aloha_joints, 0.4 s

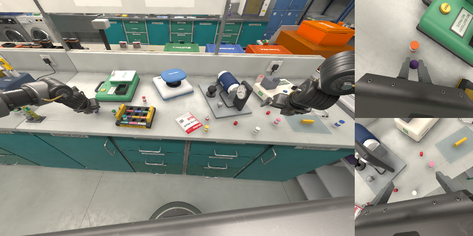R joints 118 71 -114 128 -84 -28 -5, 487 -501 177, 52 -30 -80, -50 -87 0, 110. L joints 93 44 -115 78 -45 -20 -43, 706 439 45, 55 15 -82, 27 -96 0, 21. Torso joints 764. Base. Camera 128 -8 577, 65 -6 -76, -10 -100 0
[1.620, 0.771, -2.010, 1.355, -0.782, -0.344, -0.744, 0.19, 2.055, 1.239, -1.982, 2.240, -1.461, -0.492, -0.084, 1.00, 0.764, 0.000, 0.000, 0.000]

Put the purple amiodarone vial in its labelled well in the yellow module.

[1.698, 0.789, -1.984, 1.397, -0.876, -0.326, -0.723, 0.13, 2.055, 1.241, -1.982, 2.241, -1.461, -0.492, -0.085, 1.00, 0.765, 0.000, 0.000, 0.000]
